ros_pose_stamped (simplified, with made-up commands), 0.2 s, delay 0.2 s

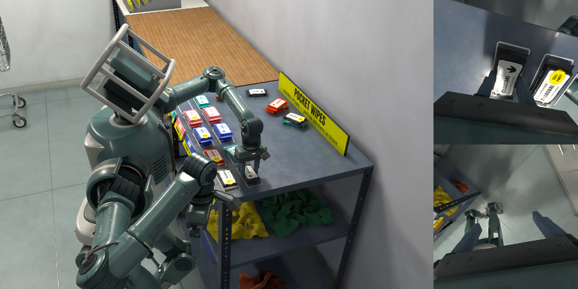R 278 -333 250, -1 0 -100, -9 -100 0, 110. L 412 205 15, -1 0 -100, -92 -39 1, 43. Base. Camera 355 -1083 1065, -4 81 -58, 100 6 1
right_pose: {position: {x: 0.2784, y: -0.3328, z: 0.2495}, orientation: {x: -0.999, y: 0.047, z: 0.004, w: 0.000}}
right_gripper: {position: 0.1100}
left_pose: {position: {x: 0.4124, y: 0.2053, z: 0.0145}, orientation: {x: 0.834, y: -0.552, z: -0.003, w: 0.002}}
left_gripper: {position: 0.0432}
base: {forward: 0.0000, left: 0.0000, turn_left: 0.000}

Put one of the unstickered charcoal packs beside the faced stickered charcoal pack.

right_pose: {position: {x: 0.2784, y: -0.3328, z: 0.2495}, orientation: {x: -0.999, y: 0.047, z: 0.003, w: 0.000}}
left_pose: {position: {x: 0.4123, y: 0.2053, z: 0.0161}, orientation: {x: 0.834, y: -0.552, z: -0.003, w: 0.001}}
left_gripper: {position: 0.0732}
